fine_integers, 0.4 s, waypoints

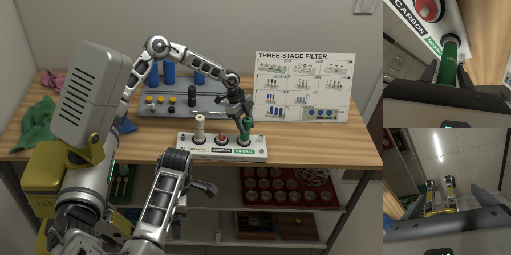R 309 -143 1112, 0 0 -100, 0 -100 0, 110. L 555 345 966, 37 -33 -87, 66 75 0, 48. Base. Camera 343 -675 1938, 0 72 -69, 100 1 1
30907,-14347,111240,-31403,0,8,11000,55486,34545,96565,9357,24729,-2478,4837,0,0,0

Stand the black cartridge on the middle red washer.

30909,-14354,111244,-31402,-4,9,11000,55469,34535,97821,9336,24669,-2508,4833,64,0,0
